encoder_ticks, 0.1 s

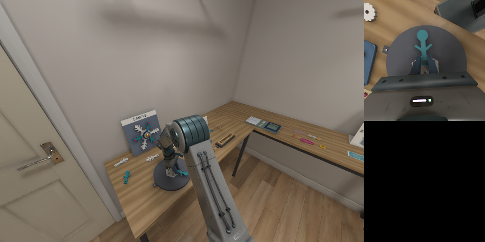R joints -26 39 0 99 -16 55 -34, 514 169 836, -9 -29 -95, -94 33 -1, 17. Torso joints 466. Base. Head -1 31. Camera 13 148 1501, 86 -2 -51, -2 -100 0
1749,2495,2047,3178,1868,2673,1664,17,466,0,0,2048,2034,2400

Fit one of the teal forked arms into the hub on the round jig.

1751,2505,2048,3176,1868,2668,1663,0,466,0,0,2048,2034,2400
